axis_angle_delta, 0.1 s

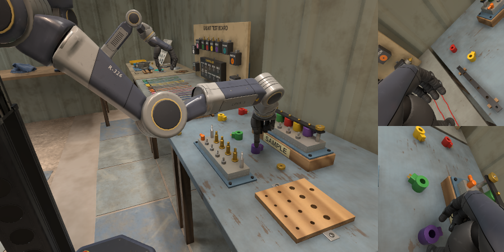R 632 -103 51, 0 0 -100, 58 81 0, 26, tips 15 18 125, 15 76 125, 6 43 74, -10 41 66, -21 39 60. L 439 347 251, 0 0 -100, -98 18 0, 39, tips 15 -20 124, 21 -75 125, 4 -74 125, -12 -75 122, -27 -77 109. Base. Camera 204 -688 425, 28 87 -41, 94 -33 -5

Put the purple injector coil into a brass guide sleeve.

right position: 0.0 0.0 -1.4; gripper: 2.7; thumb: 0.0 -0.1 0.0; index: 0.0 0.0 0.0; middle: 0.0 0.0 0.0; ring: 0.0 0.0 0.0; little: 0.0 0.0 0.0
left position: 0.0 0.0 0.0; thumb: 0.0 0.0 0.0; index: 0.0 0.0 0.0; middle: 0.0 0.0 0.0; little: 0.0 0.0 0.0
base: 0.0 0.0 0.0
